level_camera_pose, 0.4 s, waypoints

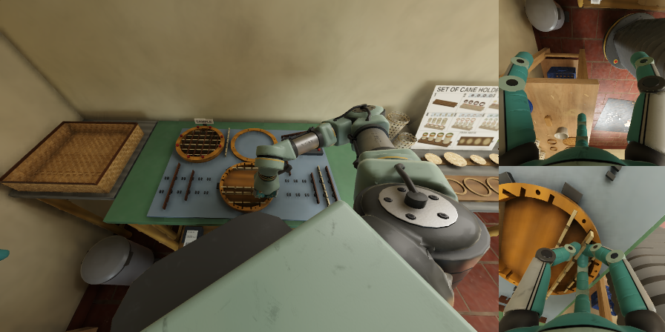R 62 589 311, 2 100 7, -1 7 -100, 1, tips 0 -10 147, 5 5 146, -6 5 145. L -515 329 10, 0 100 0, 86 0 51, 142, tips 0 82 147, 71 -41 147, -71 -41 147. Base. Head -30 53. Camera 645, 0 80 60, 100 0 0
R515647328502600507499507400001t500500500i500500500m500500500 L371582253500600500586500551142t500500500i500500500m500500500 B500500500 E500500

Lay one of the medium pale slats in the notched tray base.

R516649328500600507499507400002t500516491i485489488m515489490
